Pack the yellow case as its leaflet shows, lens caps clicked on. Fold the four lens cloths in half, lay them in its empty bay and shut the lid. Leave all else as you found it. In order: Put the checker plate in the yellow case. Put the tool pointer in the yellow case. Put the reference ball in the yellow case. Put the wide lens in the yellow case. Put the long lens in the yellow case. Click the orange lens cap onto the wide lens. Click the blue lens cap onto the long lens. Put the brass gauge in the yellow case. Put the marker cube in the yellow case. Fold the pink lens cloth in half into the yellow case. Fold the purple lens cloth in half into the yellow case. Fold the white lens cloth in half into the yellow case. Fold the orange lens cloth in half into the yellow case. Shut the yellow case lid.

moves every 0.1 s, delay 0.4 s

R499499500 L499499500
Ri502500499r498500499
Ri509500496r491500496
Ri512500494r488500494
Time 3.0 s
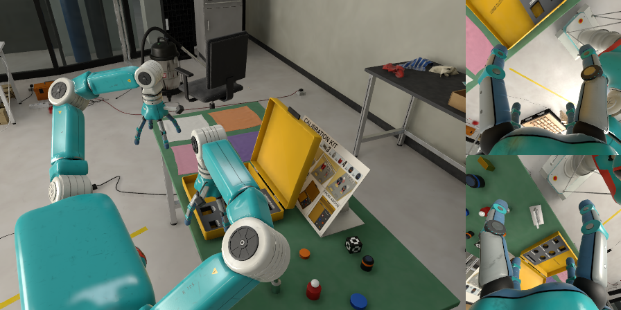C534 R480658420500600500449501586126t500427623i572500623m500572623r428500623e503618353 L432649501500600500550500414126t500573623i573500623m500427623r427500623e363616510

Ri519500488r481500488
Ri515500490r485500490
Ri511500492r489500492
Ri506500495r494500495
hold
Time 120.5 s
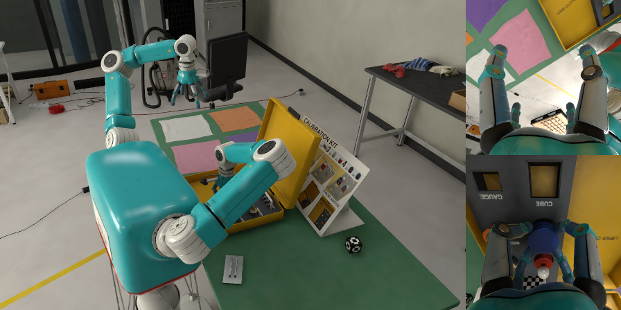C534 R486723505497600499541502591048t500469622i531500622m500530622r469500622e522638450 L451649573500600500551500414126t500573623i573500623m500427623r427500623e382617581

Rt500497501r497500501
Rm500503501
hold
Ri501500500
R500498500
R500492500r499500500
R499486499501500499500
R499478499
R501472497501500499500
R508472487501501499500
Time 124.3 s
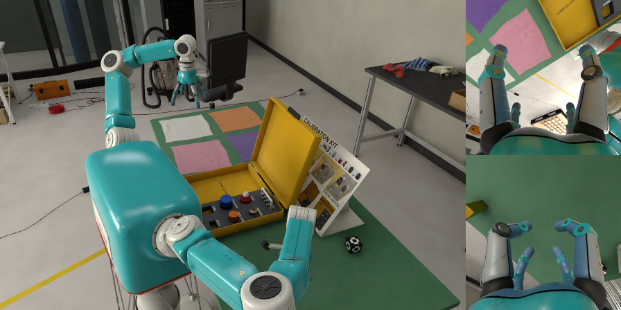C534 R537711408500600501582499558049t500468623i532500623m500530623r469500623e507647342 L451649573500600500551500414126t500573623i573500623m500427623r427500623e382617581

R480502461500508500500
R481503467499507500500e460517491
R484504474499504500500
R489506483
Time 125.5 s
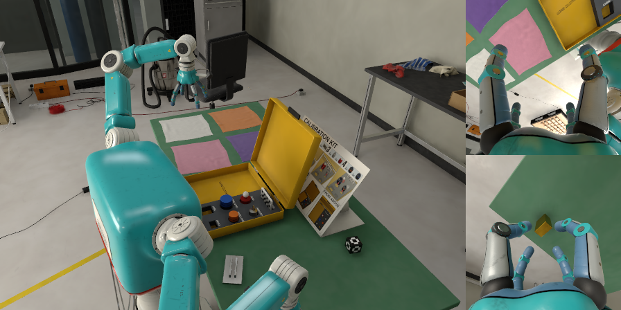C534 R523716373500600500592500540052t500467623i532500623m500532623r468500623e467663327 L451649573500600500551500414126t500573623i573500623m500427623r427500623e382617581

R501504499e501493501
R501507499e501490501
R501509500t500502500i499500500m500499500r502500500e502492501
R500512499t500503499i495500499m500494498r507500498e503494502
R500514499t500502500i498500500m500497500r503500500e502492501
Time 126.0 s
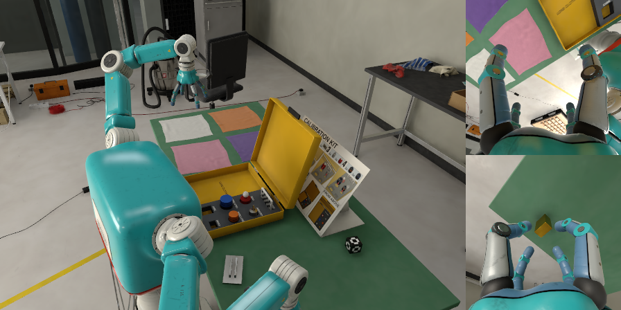C534 R523716373500600500592500540052t500467623i532500623m500532623r468500623e467663327 L451649573500600500551500414126t500573623i573500623m500427623r427500623e382617581

R500514499t500503500i495500499m500495499r506500499
R500511500t500510498i486500496m500486496r514500496
R500508500t500501501i500500501m500501501r500500501
R500505500t500506498i491500498m500491498r509500497e503494501
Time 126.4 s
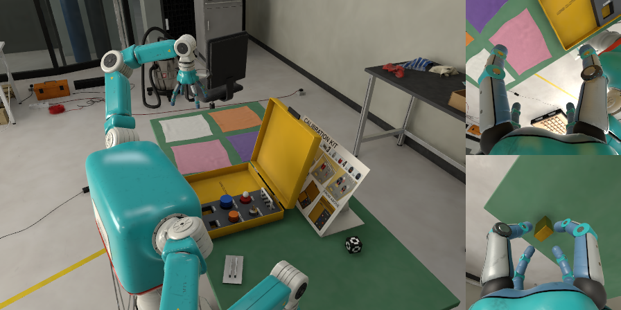C534 R524721373500600500592500540047t500469622i530500622m500529622r471500622e468659327 L451649573500600500551500414126t500573623i573500623m500427623r427500623e382617581

Rt500498501i505500502m500506502r494500502
hold
Rt500497502m500506502r493500502
Rr497500501
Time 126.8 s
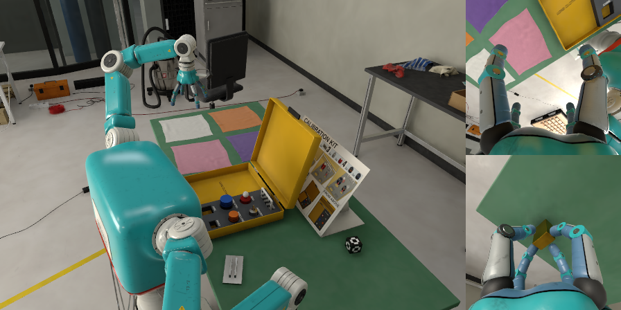C534 R524726373500600500592500540036t500474622i524500621m500523621r477500622e469657328 L451649573500600500551500414126t500573623i573500623m500427623r427500623e382617581

Rt500503501i497500501m500497501r504500501
Rt500505500m500496500r505500500
Rt500506500i496500500m500495500r506500500
Rt500506500i494500500m500494500r506500500
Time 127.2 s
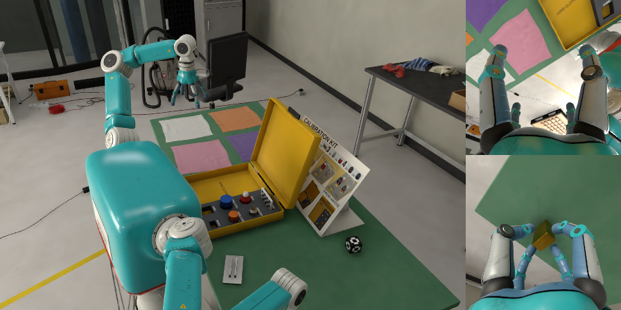C534 R524727373500600500592500540040t500473623i527500623m500527623r473500623e470656328 L451649573500600500551500414126t500573623i573500623m500427623r427500623e382617581

Rt500505500i494500500m500495500r506500500
Rt500506500i495500500m500495500r504500500
Rt500506500i500500499m500494500r501500499
Rt500506500i500500499m500495500
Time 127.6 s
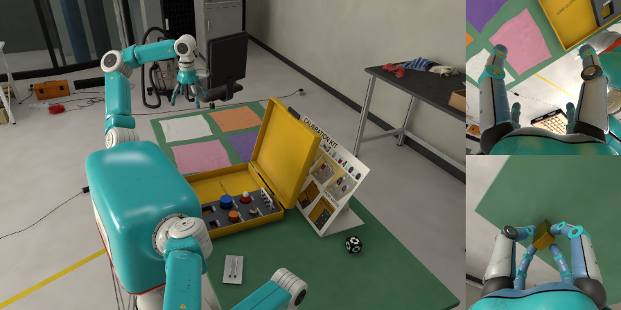C534 R524727373500600500592500540033t500477623i524500623m500524623r477500623e470656328 L451649573500600500551500414126t500573623i573500623m500427623r427500623e382617581

Rt500501500m500494500
Rt500500499
R500500500t500506497i492500497m500493496r508500497
Rt500511495i486500495m500488493r514500494
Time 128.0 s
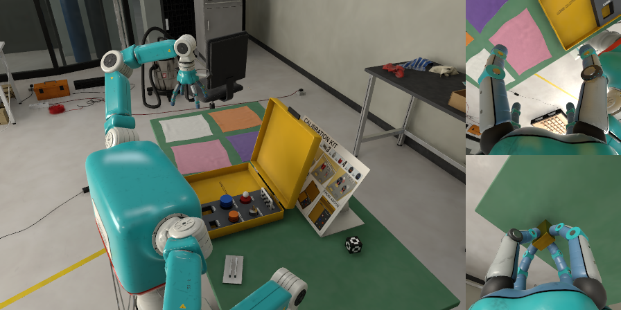C534 R524726373500600500592500540019t500485624i522500624m500517624r479500624e470656328 L451649573500600500551500414126t500573623i573500623m500427623r427500623e382617581

Rt500514493i482500492m500484490r519500491
Rr518500492
hold
hold
R500492500
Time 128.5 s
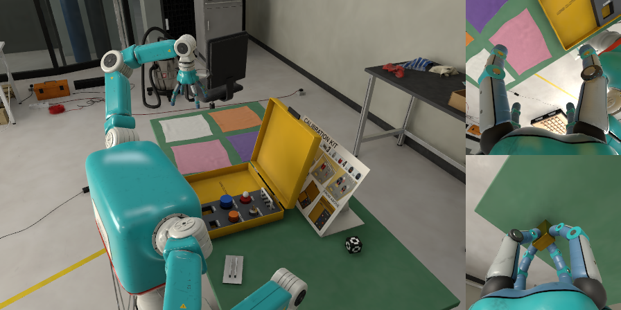C534 R524727373500600500592500540015t500486623i521500623m500514623r480500623e470656328 L451649573500600500551500414126t500573623i573500623m500427623r427500623e382617581

R500485501
R502478503
R504473507
R509475518
R513480530e535496505
R516485538e545494509
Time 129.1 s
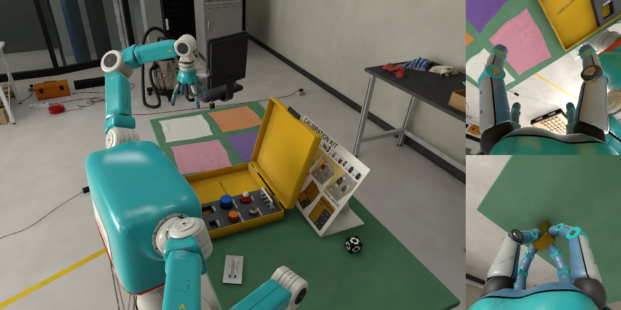C534 R524724373500600500592500540015t500486623i521500623m500514623r480500623e469656328 L451649573500600500551500414126t500573623i573500623m500427623r427500623e382617581

R517489540
R516491540
R515491540
R511491541
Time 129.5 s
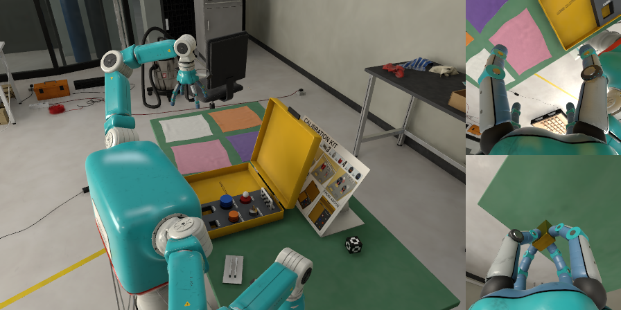C534 R527716379500600500592500540015t500486623i521500623m500514623r480500623e477654329 L451649573500600500551500414126t500573623i573500623m500427623r427500623e382617581

R505492542
R495493542501501500500
R487494541
R482494539500501500500
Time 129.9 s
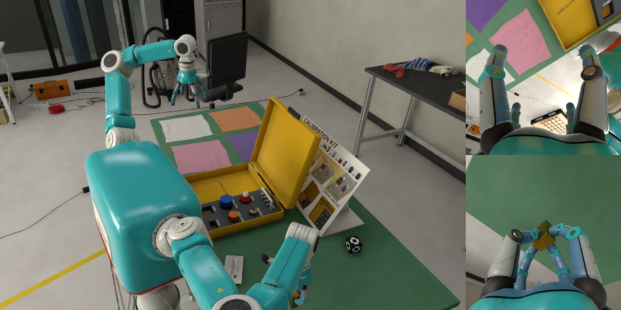C534 R535711398500600500592500540015t500486623i521500623m500514623r480500623e497649336 L451649573500600500551500414126t500573623i573500623m500427623r427500623e382617581

R479495539500501500500i484499493r517499492
R478495539i484499493r517499492e525487534
R478495538500501500500i484499493r517499492
R478494537i484499493r517499492
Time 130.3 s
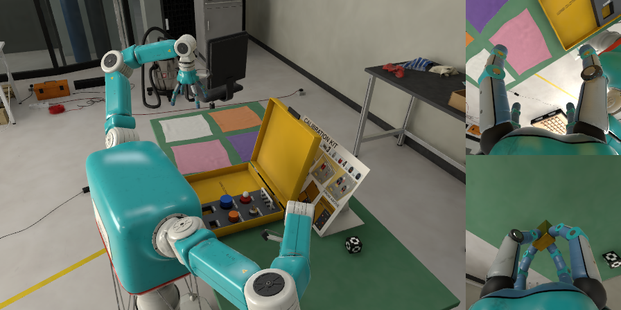C534 R534709416500600500592500539015t500486623i521500623m500514623r480500623e513645347 L451649573500600500551500414126t500573623i573500623m500427623r427500623e382617581

R478495538501501500500i484499493r517499492
R478495538i484498493r517498492
R477495537500501500500i484498493r517498492e514488546
R474495535500501500500i484498493r517498492e510488547
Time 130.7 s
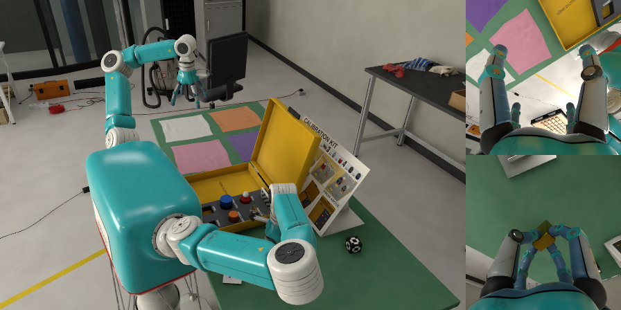C534 R525708433500600500593500537015t500486623i521500623m500514623r480500623e524640361 L451649573500600500551500414126t500573623i573500623m500427623r427500623e382617581

R471496532i484498493r517498492e506489546
R467497528i484498493r517498492e503490544
R464498525i483498492r517498492e499490545
R463498524i483498492r517498492e496490544
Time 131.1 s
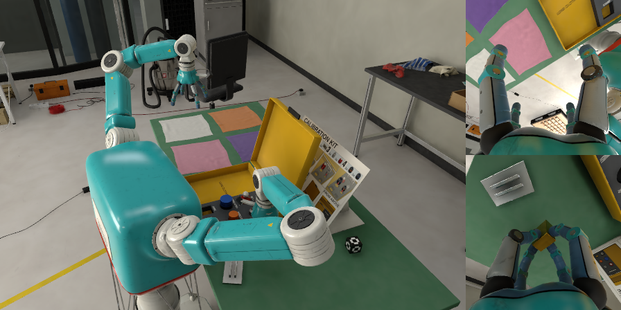C534 R516706449500600500593500536015t500486623i521500623m500514623r480500623e532636380 L451649573500600500551500414126t500573623i573500623m500427623r427500623e382617581

R462497523i484498493r517498492e493490545
R462497522i484498493r517498492e490491545
R461498523i484498492r517498492e487492545
R462500523i483498492r517498492e484493545
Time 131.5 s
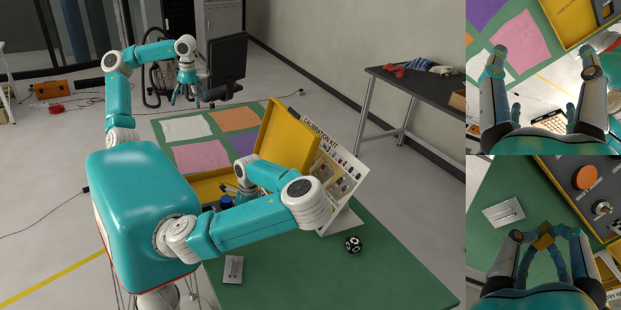C534 R503706462500600500593500536015t500486623i521500623m500514623r480500623e534631400 L451649573500600500551500414126t500573623i573500623m500427623r427500623e382617581

R465502521i483498492r517498492e483495541
R473510515i484498493r517498492e487501534
R483517509i484498493r517498492e492507526
R492517504i484498493r517498492e497508516
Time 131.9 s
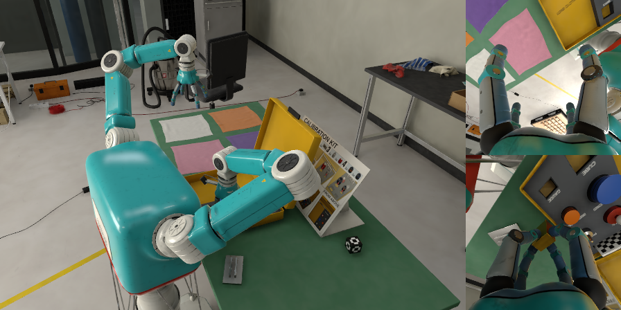C534 R489706471500600500593500536015t500486623i521500623m500514623r480500623e530627420 L451649573500600500551500414126t500573623i573500623m500427623r427500623e382617581

R497513501i484498493r517498492e500507509
R500507499i484498492r517498492e501504503
Ri484498492r517498492
Ri484497493r517497492
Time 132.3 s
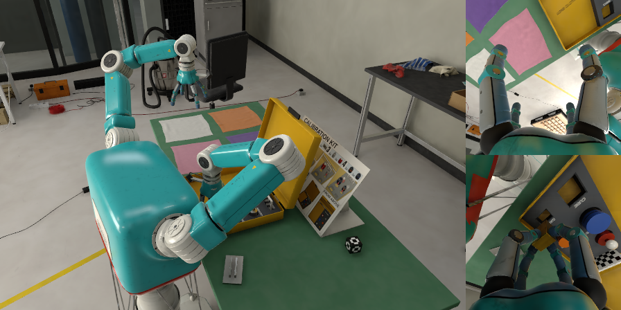C534 R475711479500600500593500536015t500486623i521500623m500514623r480500623e525627436 L451649573500600500551500414126t500573623i573500623m500427623r427500623e382617581

R499497500i484497493r517497492
Ri484497493r517497492
Ri484497493r517497492
R500500500i484497492r517497492
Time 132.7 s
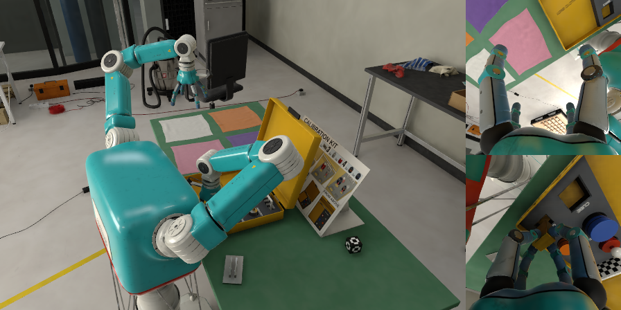C534 R475715480500600500593500536015t500486623i520500623m500514623r480500623e525629438 L451649573500600500551500414126t500573623i573500623m500427623r427500623e382617581

R500502500i484497492r517497492
R499503500i484497492r517497492
R499503500i484497493r517497492
R499504499i484497493r517497492
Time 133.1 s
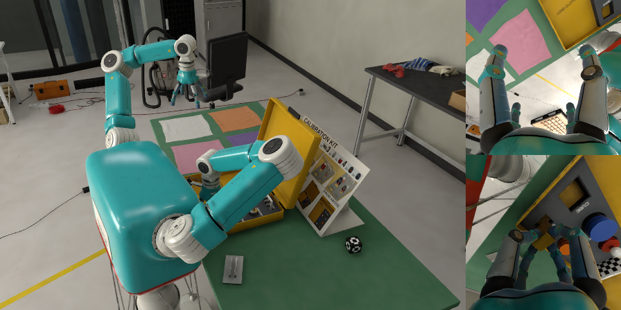C534 R475715480500600500593500536015t500486623i521500623m500514623r480500623e525629438 L451649573500600500551500414126t500573623i573500623m500427623r427500623e382617581

R499504499i484497493m500485492r517497492
R499503500i484497492r517497492
R500503500i484497492r517497492
R500504499i484497493r517497492
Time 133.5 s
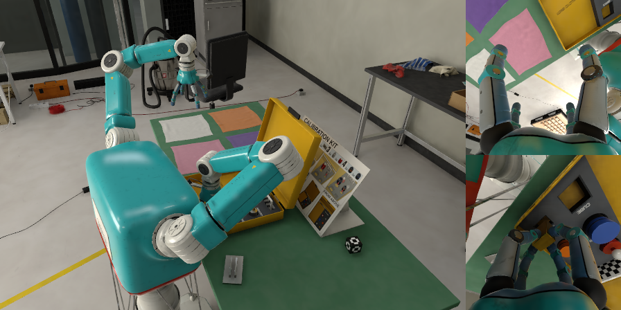C534 R475716480500600500593500536015t500486623i520500623m500514623r480500623e525630439 L451649573500600500551500414126t500573623i573500623m500427623r427500623e382617581

R499504499i484497493r517497492
R499504500i484497493r517497492
R499503500i484497492r517497492
R500503499i484497492r517497492
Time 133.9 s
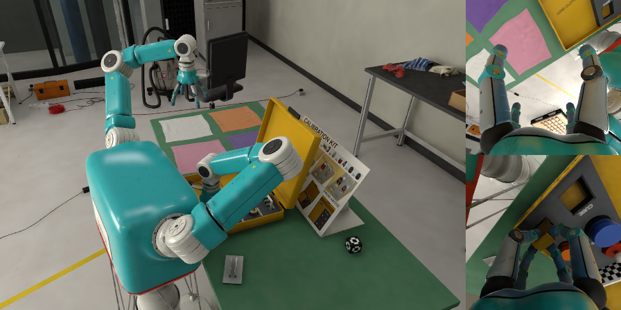C534 R475719480500600500593500536015t500486623i520500623m500514623r480500623e525631440 L451649573500600500551500414126t500573623i573500623m500427623r427500623e382617581

R500503499i484497492r517497492
R499503500i484497493r517497492
R499502500i484497493r517497492
R499502500i484497493r517497492
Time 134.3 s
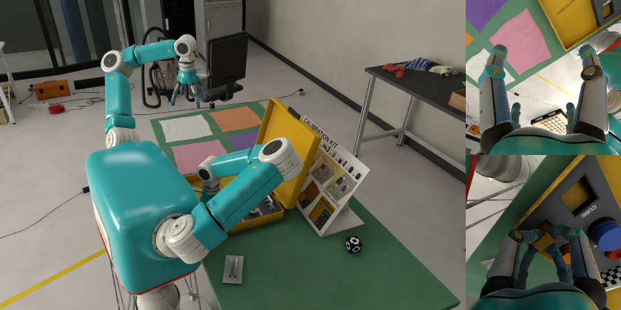C534 R475721480500600500593500536015t500486623i521500623m500514623r480500623e525633441 L451649573500600500551500414126t500573623i573500623m500427623r427500623e382617581

R500501499i484497492r517497492
R500500499i484497492r517497492
R500500500i484497492r517497492
R499500500i484497493r517497492
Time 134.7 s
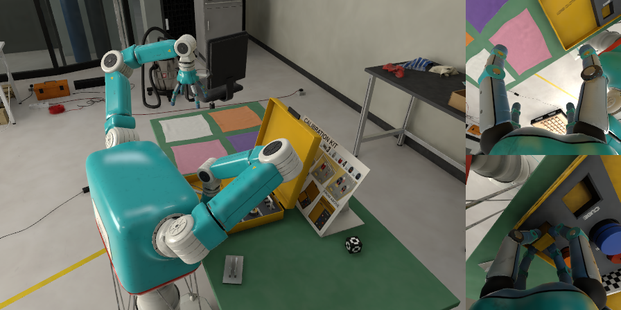C534 R475723480500600500593500536015t500486623i521500623m500514623r480500623e525634442 L451649573500600500551500414126t500573623i573500623m500427623r427500623e382617581

R499500500i484497493r517497492
R499500499i484497493r517497492
R499500499i484497492r517497492
R499500500i484497492r517497492
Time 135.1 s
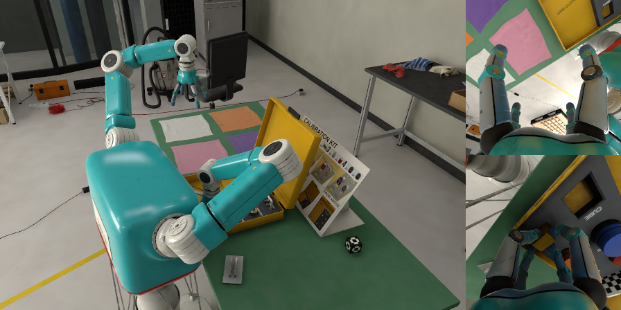C534 R475724480500600500593500536015t500486623i520500623m500514623r480500623e525634443 L451649573500600500551500414126t500573623i573500623m500427623r427500623e382617581

Ri484497492r517497492
Ri484497493r517497492
R500498500i484497493r517497492
Ri484497493r517497492
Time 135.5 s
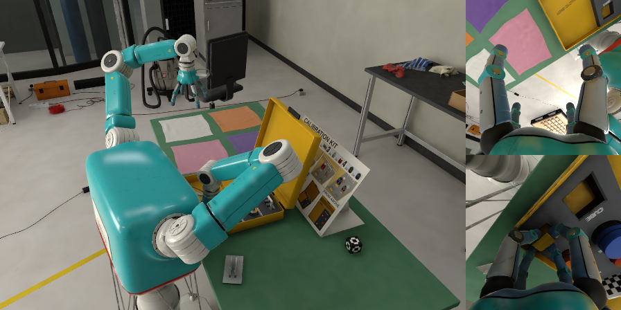C534 R475725480500600500593500536015t500486623i521500623m500514623r480500623e525635443 L451649573500600500551500414126t500573623i573500623m500427623r427500623e382617581

Ri484497492r517497492
R499498499i484496492r517496492
Ri484496492r517496492
Ri484496493r517496492
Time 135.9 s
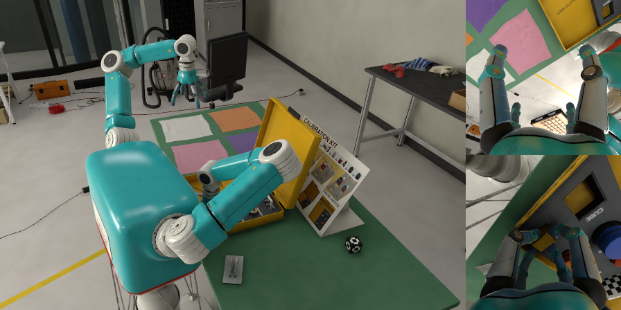C534 R475725480500600500593500536015t500486623i520500623m500514623r480500623e526635443 L451649573500600500551500414126t500573623i573500623m500427623r427500623e382617581

R500499500t500507497i491498496m500492496r510498496
Rt500501500i499500500m500499500r501500500
Rt500499500i501500500m500501500r499500500
Rt500497500i502500500m500502500r498500500
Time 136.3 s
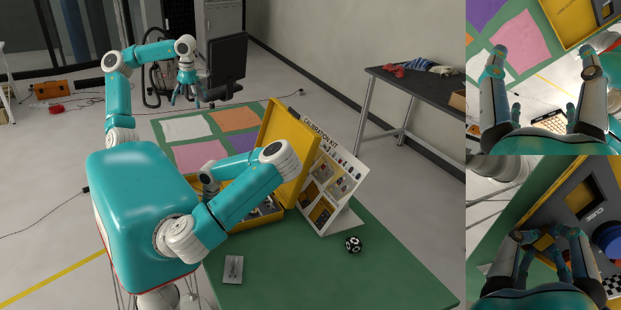C534 R475725480500600500593500536015t500486623i520500623m500514623r480500623e526635443 L451649573500600500551500414126t500573623i573500623m500427623r427500623e382617581

Rt500496499i503500499m500503499r497500499
Rt500491500i507500500m500509500r493500500
R499499499t500492500m500508500r494500500
Rt500495500i502500500r498500500
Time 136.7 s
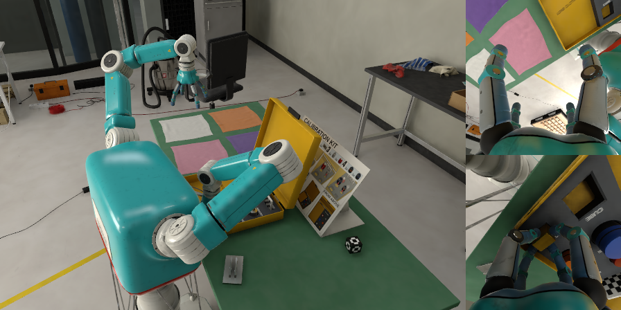C534 R475725480500600500593500536018t500484624i522500623m500516623r479500624e526635443 L451649573500600500551500414126t500573623i573500623m500427623r427500623e382617581

Ri498500500r502500500
Ri497500500r502500500
hold
hold
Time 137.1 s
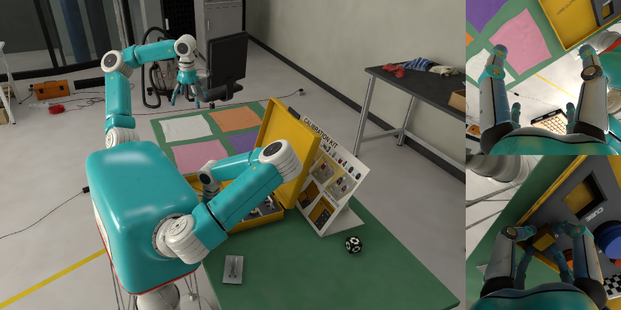C534 R475725480500600500593500536034t500476624i528500623m500523623r473500623e526635443 L451649573500600500551500414126t500573623i573500623m500427623r427500623e382617581

R500493500i499500500
R500486500
R501478500
R503473499t500498500i502500500m500502500r499500500
R513471497500497500500
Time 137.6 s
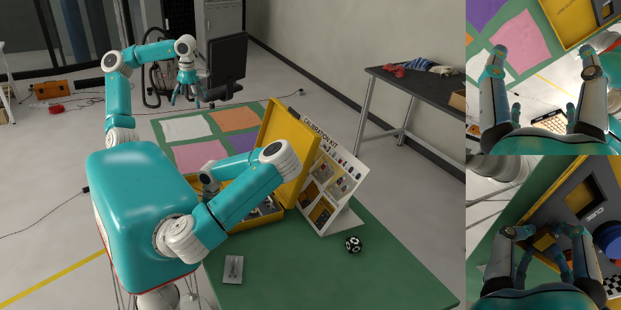C534 R475725480500600500593500536036t500475623i525500623m500525623r475500623e526635443 L451649573500600500551500414126t500573623i573500623m500427623r427500623e382617581

R524474493500493500500t500496500i504500500m500504500r497500500
R534483489500490500500r497500500
R539492487500488500500t500497500i503500500m500504500r496500500
R541497486500488500500t500498500i503500500
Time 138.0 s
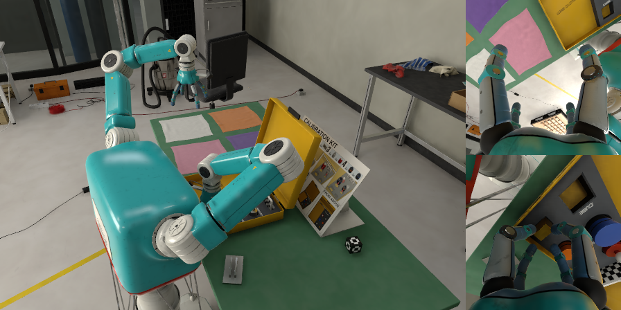C534 R476717480500600500593500536037t500475623i525500623m500525623r475500623e526631439 L451649573500600500551500414126t500573623i573500623m500427623r427500623e382617581

R541498486500488500500t500497500i504500500m500504500r496500500
R541498486500488499500t500497500
R541498487500487499500t500496500i503500500m500503500r496500500e506507466
R541497486499487499500i503500500m500503500
